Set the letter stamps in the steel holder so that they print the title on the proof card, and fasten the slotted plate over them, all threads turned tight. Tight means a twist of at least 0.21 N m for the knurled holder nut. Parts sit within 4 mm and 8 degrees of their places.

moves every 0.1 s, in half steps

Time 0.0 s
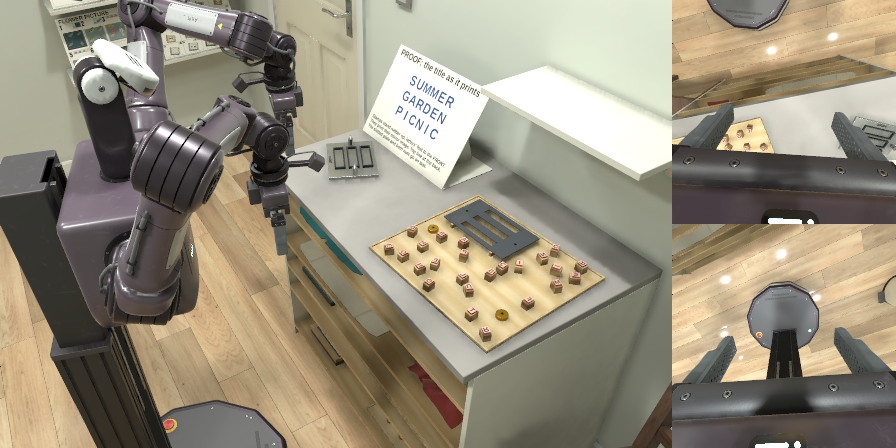C538 R464684480500600500520500402110e447595404 L466673551500600500480500598110e394604578

R498500499 L498498499
B502499496
B509498487
R501498496 B517496474
B525494461
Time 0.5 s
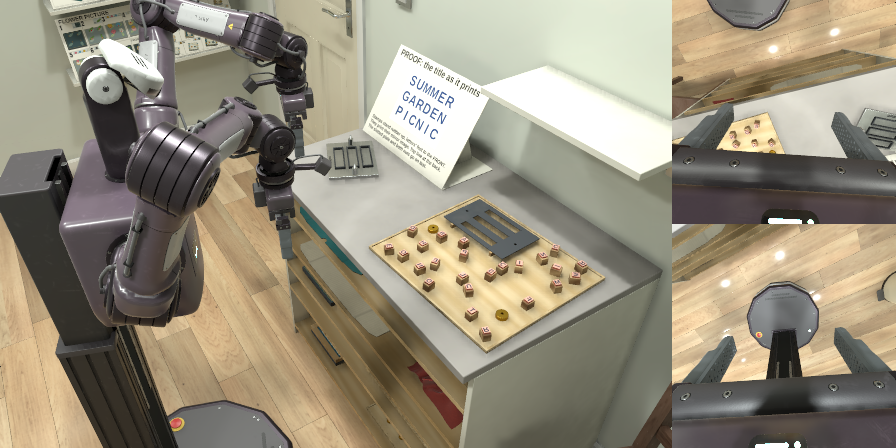C538 R469684476500600500514500401110e448595401 L475673547500600500486500599110e403603577

B532491450
B538489441
B542488434
L496498495 B544487430
B546486427
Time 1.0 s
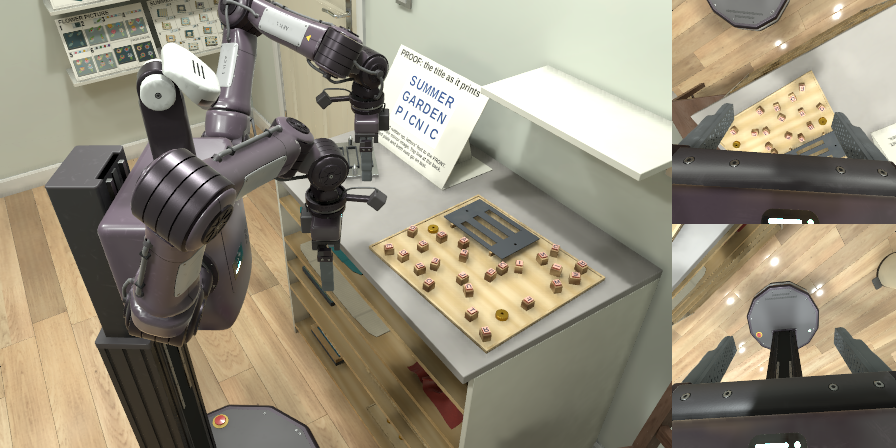C538 R492684452500600500490500401110e451595386 L515673519500600500511500599110e449603568

B546486427
B544486430
B541487435
B537489442
B531492451
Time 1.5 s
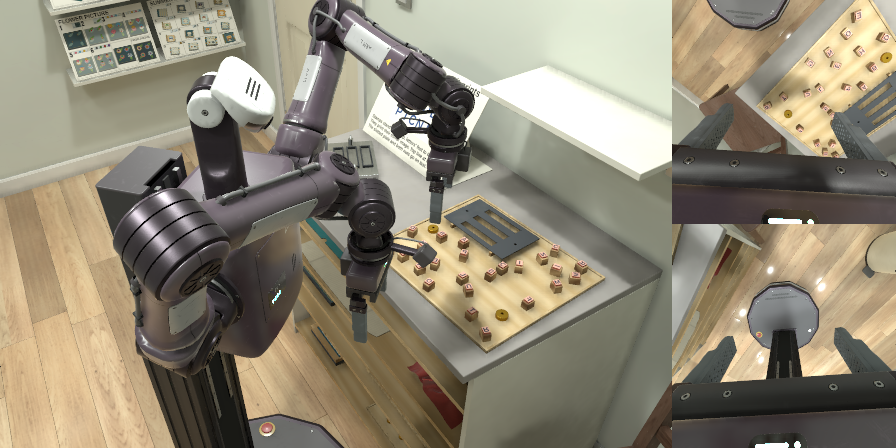C538 R506684425500600500467500406110e451595368 L544673485500600500533500594110e496603545

B524494462
B516496474
B508498487
hold
hold
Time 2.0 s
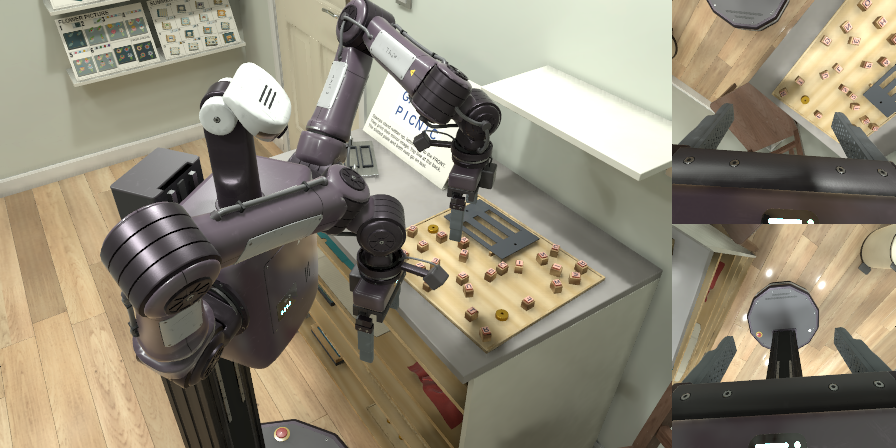C538 R509684414500600500459500409110e450595363 L552673471500600500541500591110e510604535

hold
hold
hold
hold
hold
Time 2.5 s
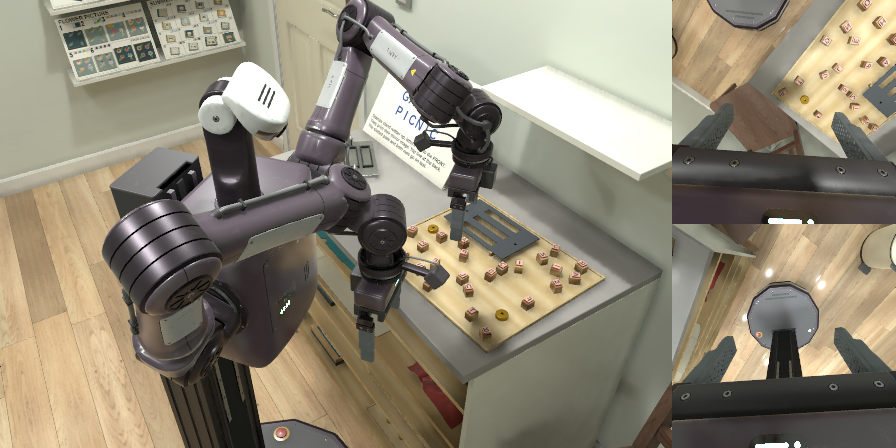C538 R510684414500600500459500409110e450595363 L552673471500600500541500591110e510603535

hold
R497500501 L496500499
R498512499e502512501 L498510499e502510497
R498528499e502530501 L498528499e502528497
R497540498e503540499 L498540499e502540497
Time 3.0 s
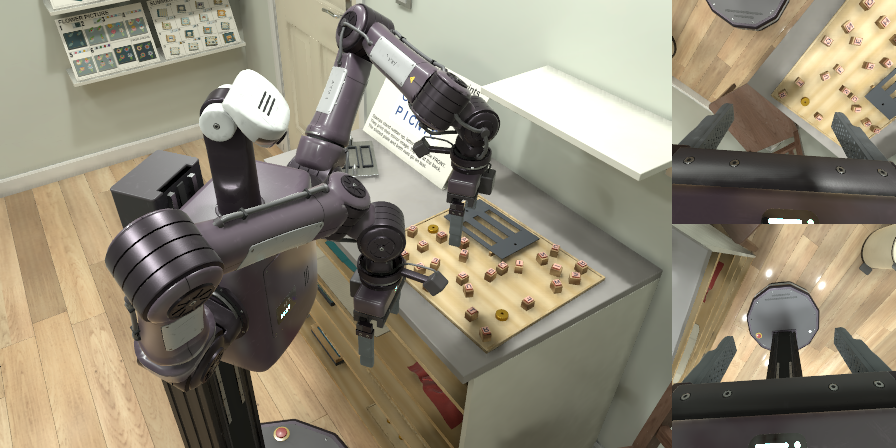C538 R510687415500600500459500409110e451598363 L552676471500600500541500591110e510607535

R498542499e503542499 L498542499e504542498
R497538501e502540501 L496536499e502540497
R496524499e499530502 L496524499e498528496
R496508499 Le501510496
hold
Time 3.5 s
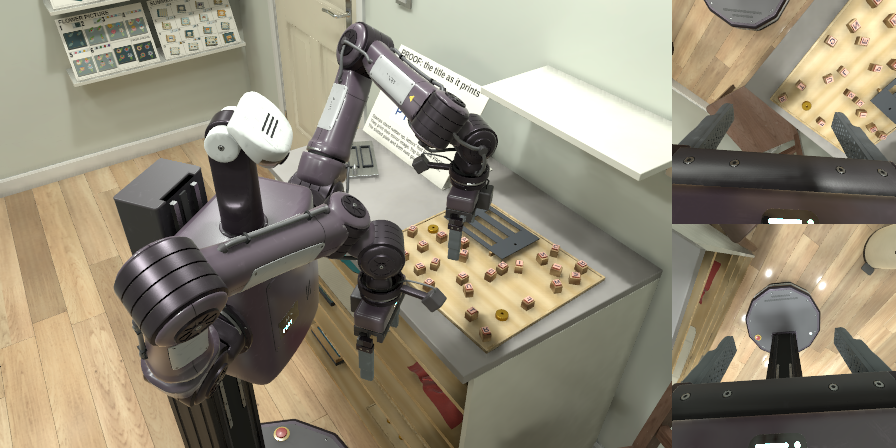C538 R509695415500600500459500409110e450607363 L552685471500600500541500591110e510615535

hold
hold
hold
L501506513502512501500e489496498
L505514529502526504500e481492500
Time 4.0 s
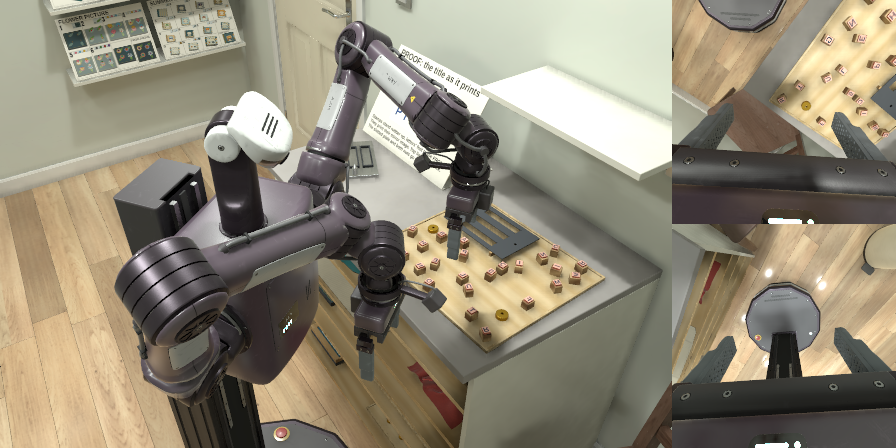C538 R509696415500600500459500409110e451607363 L553686473499600501547500588110e509615535

L516526549504548505500e486496503
L529540569506568506500e496500502
L541550582508586506500e501498496
L550556591511598505500e508498491
L553558595514602504500e515504495
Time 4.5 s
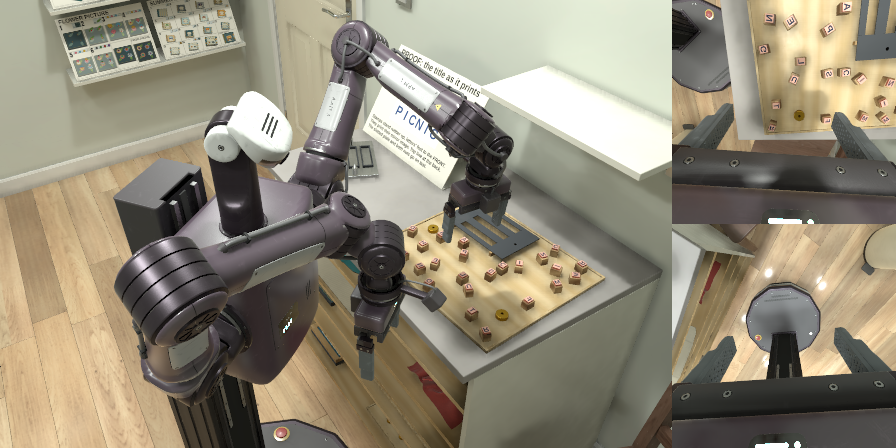C538 R510695415500600500459500409110e450607363 L564699495497599510595500530110e508614535

L555556594513604502460e518510502
L561556588514604497460e522522517
L567556580513602494460e527536532
L577558568514602493500e527540532
L590558557514604490500
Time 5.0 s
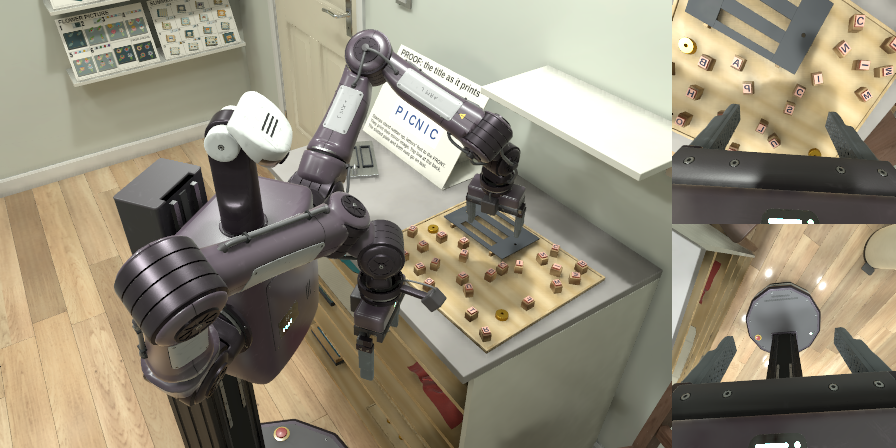C538 R509695415500600500459500409110e450607363 L584716517514597518577500436089e513621541

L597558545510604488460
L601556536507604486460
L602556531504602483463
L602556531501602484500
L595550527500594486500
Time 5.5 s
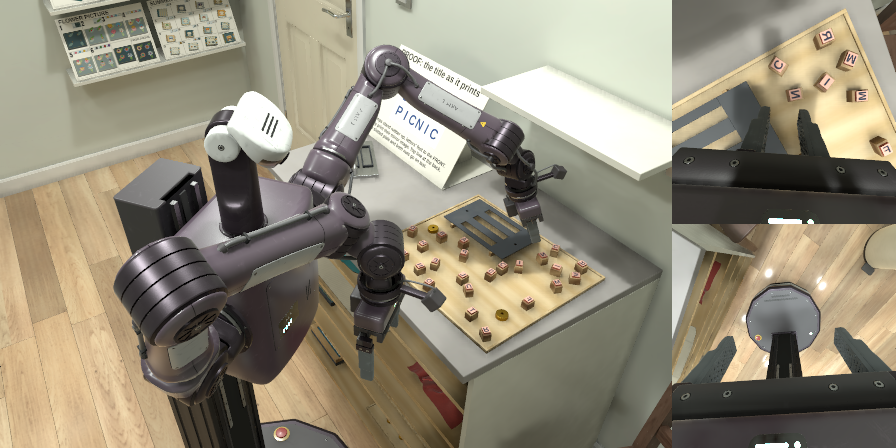C538 R509695415500600500459500409110e450607363 L612732527534594496490500401030e520632546

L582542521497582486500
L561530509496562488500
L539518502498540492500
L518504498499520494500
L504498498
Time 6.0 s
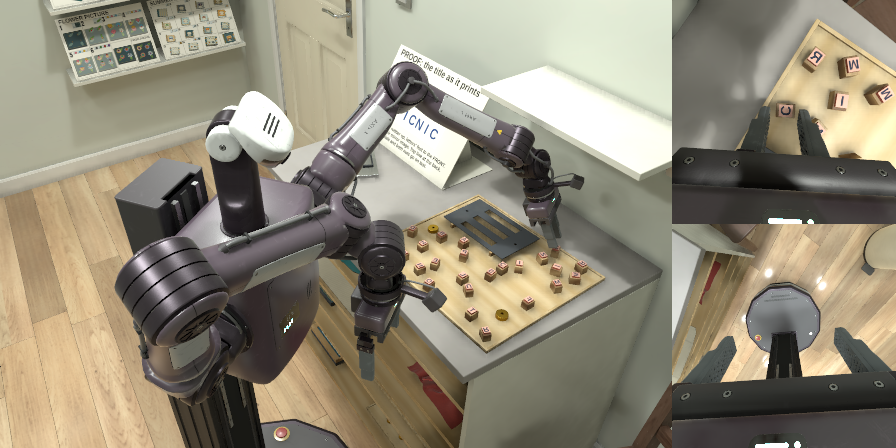C538 R510695415500600500459500409110e450607363 L625739529535591480449500414030e529640544

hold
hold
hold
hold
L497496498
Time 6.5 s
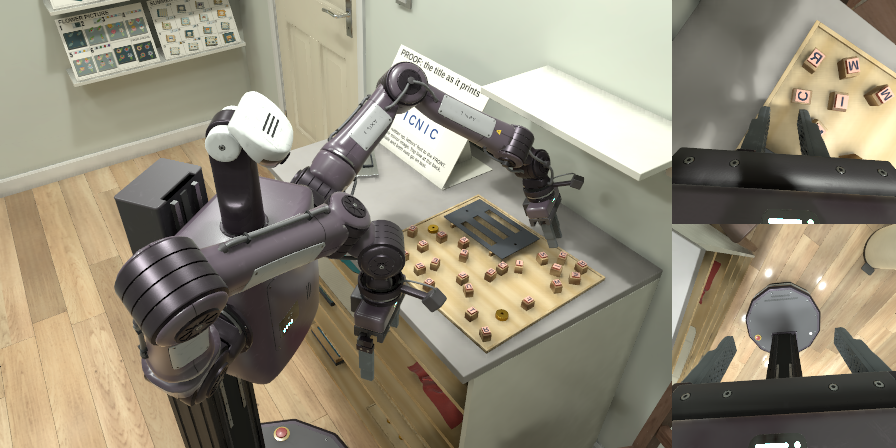C538 R510695415500600500459500409110e450607363 L625739529536591480450500414030e529640545

L495494497
hold
hold
hold
L504494476500506500500
L509492458500512500500
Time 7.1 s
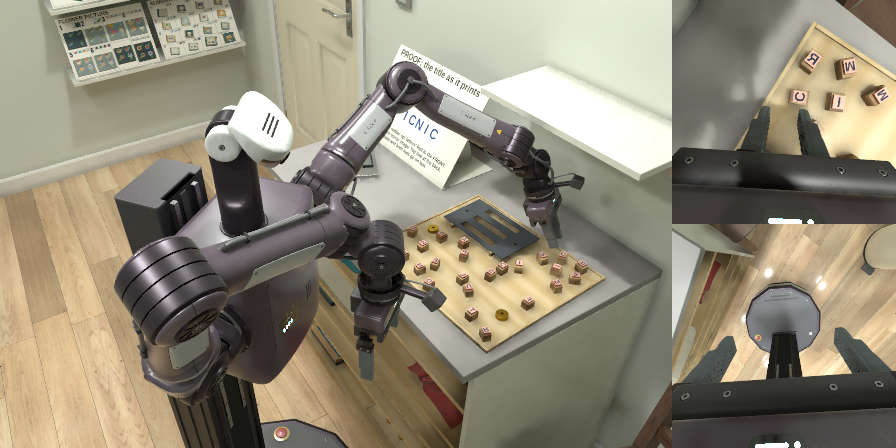C538 R509695415500600500459500409110e450607363 L625738526535591479448500415030e530640544

L507494464500510500500
L502498479
L498498492500502500500
hold
hold
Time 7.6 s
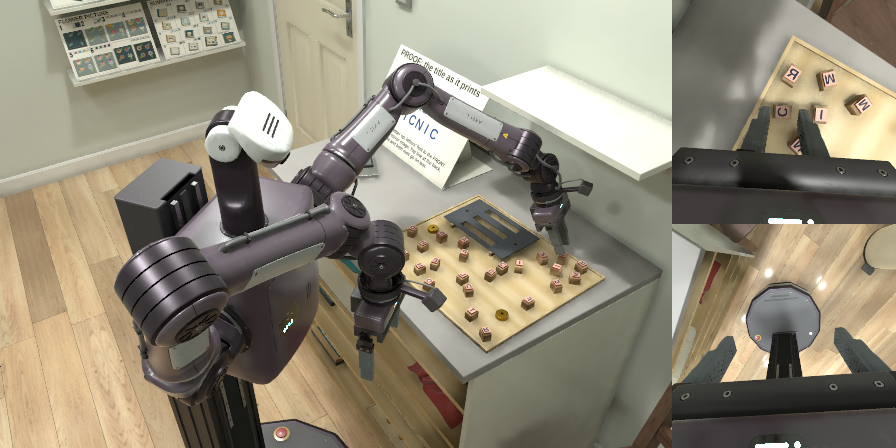C538 R510695415500600500459500409110e450607363 L626738521534591477444500417030e532640541

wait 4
L496498499
hold
hold
hold
L499504502
L498512503
L499518502
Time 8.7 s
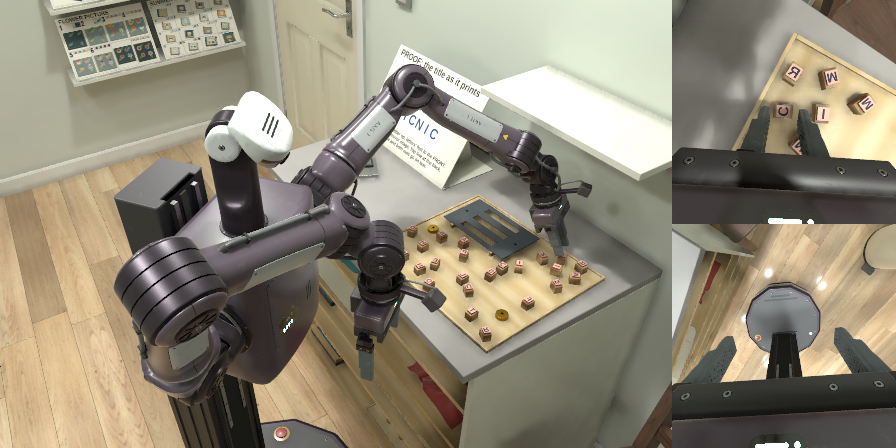C538 R509695415500600500459500409110e450607363 L626739522534591477444500417030e532640541

L500518500
L497516501
L497512501
L497506498
hold
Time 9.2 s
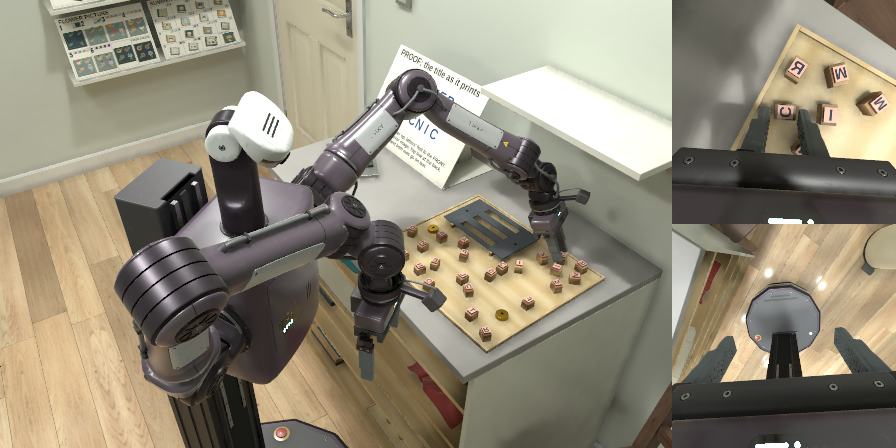C538 R510695415500600500459500409110e450607363 L627744522534591477444500417030e534643541

hold
L497496501500500500486
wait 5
L497498498500500500492
hold
hold
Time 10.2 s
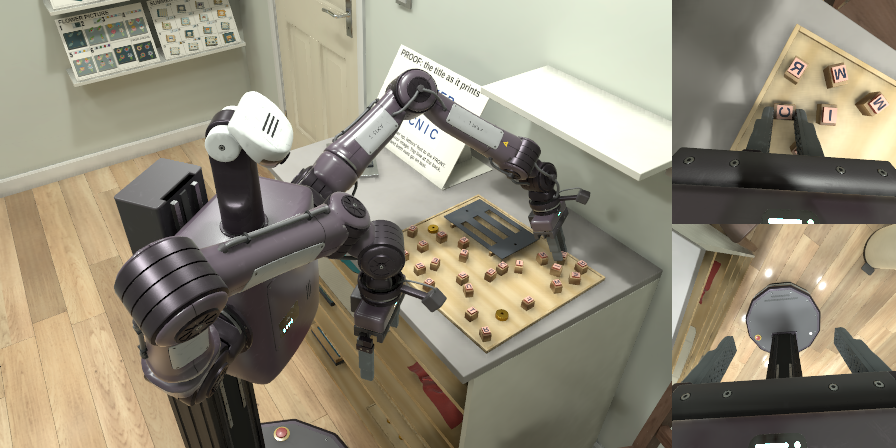C538 R510695415500600500459500409110e450607363 L627744522534591477444500417023e534643541

L498484499
L497470501
L493460503500498500500
L488456507500496500500
L475460524500488500500
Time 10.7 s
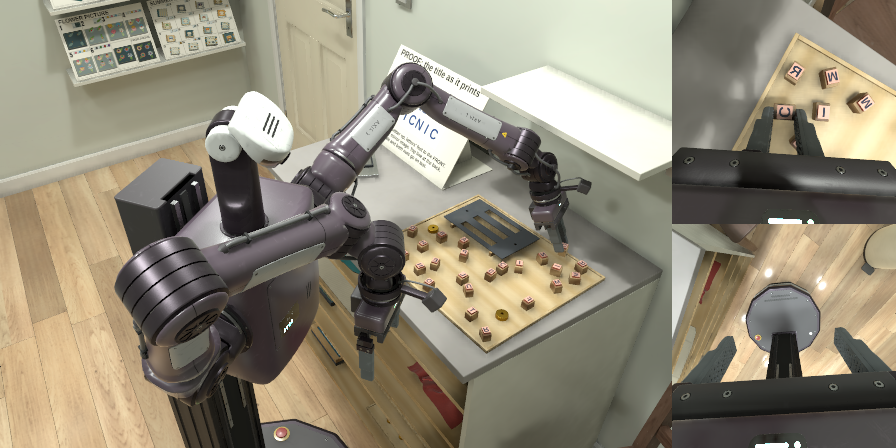C538 R510695415500600500459500409110e450607363 L626737523534591477445500416023e531639542

L457468543500480500500
L434472567500470500500e437476537
L418474585500460500500e420472538
L408474593500456500500
L405474598502456501500
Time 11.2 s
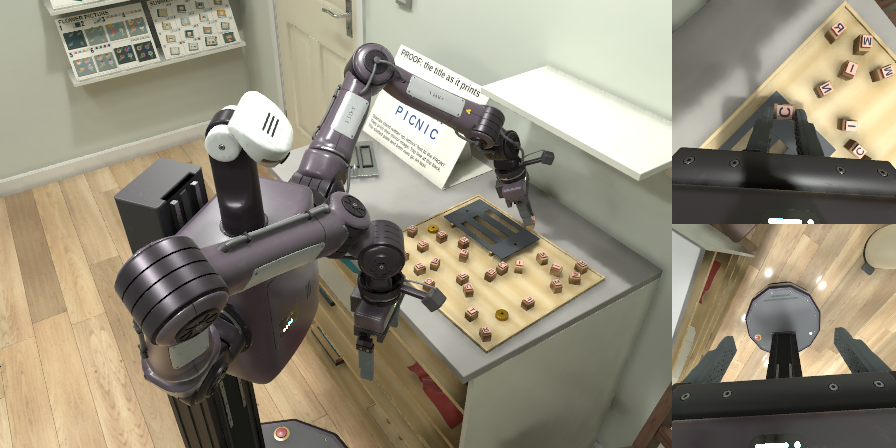C538 R509695415500600500459500409110e450607363 L608729542540591489474499403023e510632553

L403476599502454501500
L402482601501454503500
L404490602501454503500
L402496601502454501500
L403496599502454501500
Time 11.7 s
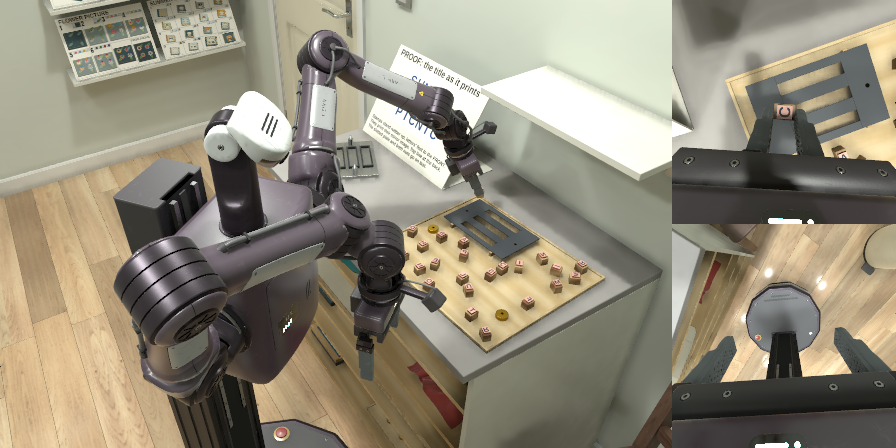C538 R509695415500600500459500409110e450607363 L581725571540591507518500402023e487625554

L402496598500454500500e436502503
L402498598500454500500e439508505
L402500598500454500500
L402498598502454501500
L402496598502454501500
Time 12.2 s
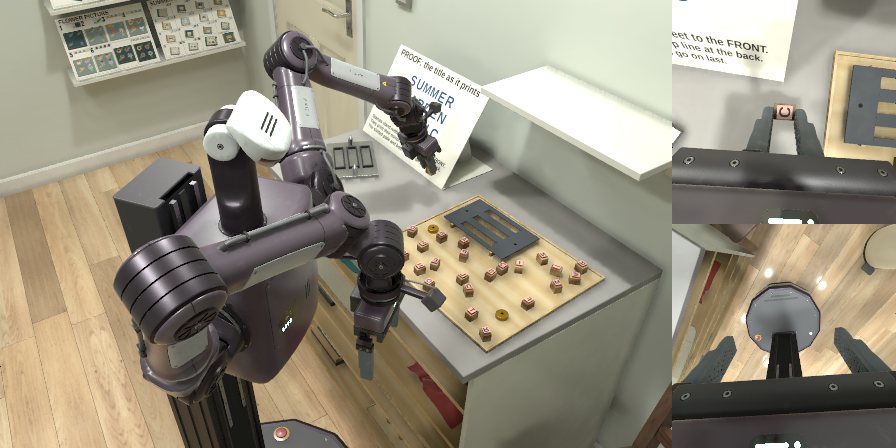C538 R509695415500600500459500409110e451607363 L557726596534591522555499417023e471625553

L402496598502454501500e460520507
L400498597500454500500e447548522
L400500597500454500500e454550522
L398504596502454501500e476534515
L400506594502454501500e500516512
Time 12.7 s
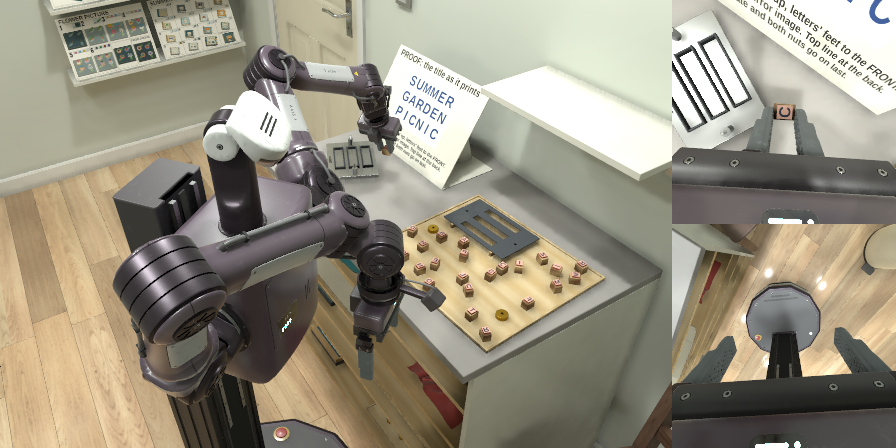C538 R509695415500600500459500409110e450607363 L527726626519591536588500453023e459634557

L402508594502454501500e513512513
L402510594502454501500
L404512590500456500500
L417510579500462500500
L432510563502470501500
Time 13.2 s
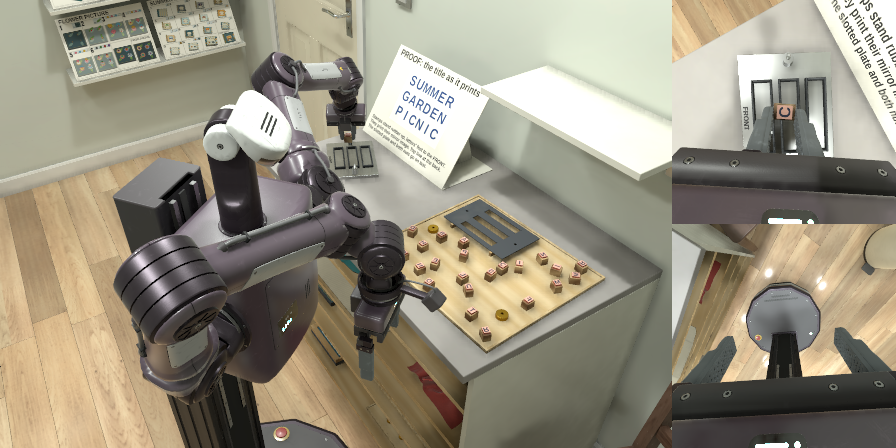C538 R509695415500600500459500409110e451607363 L501729652503592540600500493023e464640562

L456506538502480501500
L478502519503490499500
L491500506
hold
L498498499500500500500
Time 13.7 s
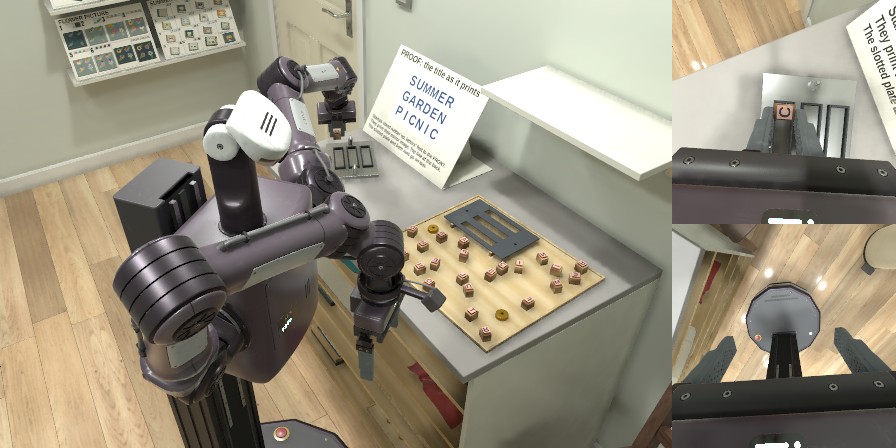C538 R509695415500600500459500409110e450607363 L495731658499591541600500503023e466643564

hold
hold
L498504499
L501512498
L501524498498500499500
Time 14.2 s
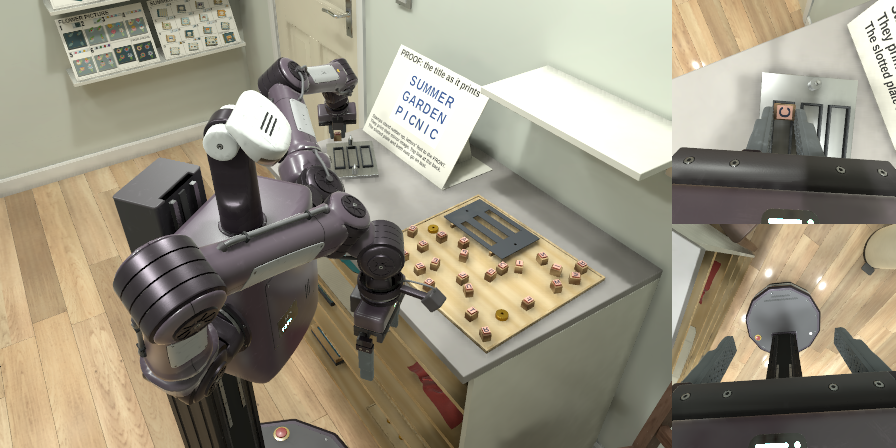C538 R509695415500600500459500409110e451607363 L495733658499591541600500503023e466644564

L498534499
L498536499
L498532499
L498522499
L498512499
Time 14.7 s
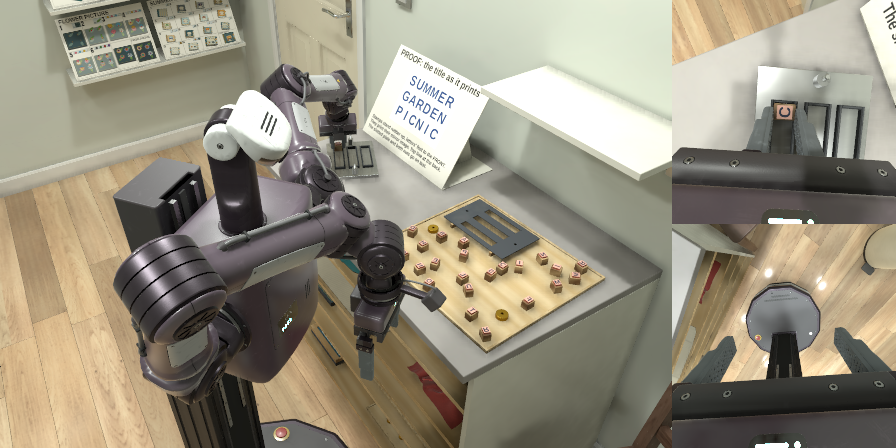C538 R509695415500600500459500409110e450607363 L495742658499592540600500503023e467648566

L498508499
L497506501
L497502501
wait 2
L498500499500500500510
L498500499500500500507
hold
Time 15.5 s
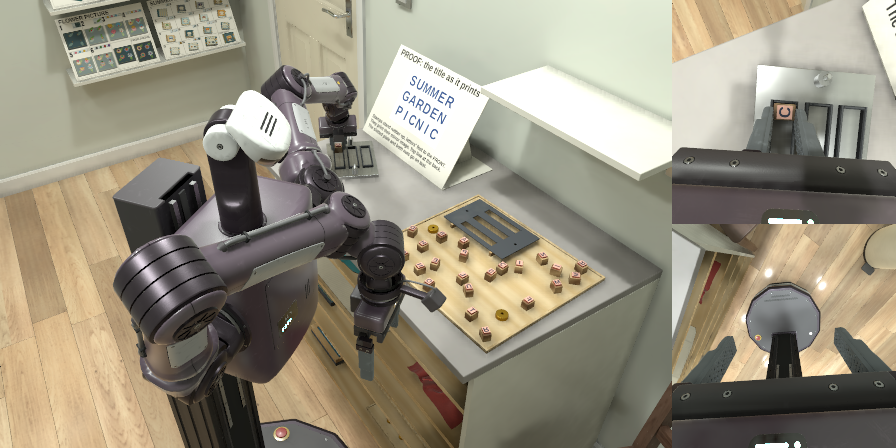C538 R509695415500600500459500409110e451607363 L495743658499592540600500503023e467649566

hold
hold
hold
L498492499
L497480498
